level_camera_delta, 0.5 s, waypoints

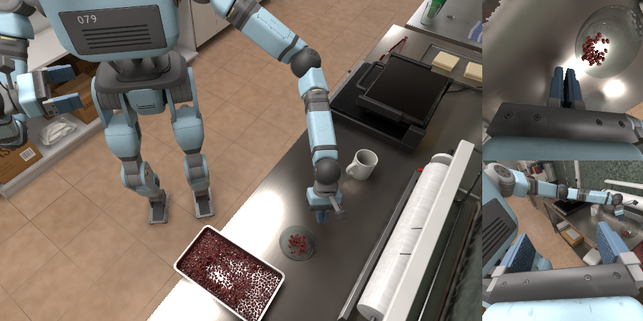R -398 491 585, 90 7 43, 42 5 -90, 94. L 249 914 460, 3 93 -35, -100 0 -7, 4. Camera 1023, 0 80 60, 100 0 0

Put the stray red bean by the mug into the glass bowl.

R500500500 L433512426494482499503
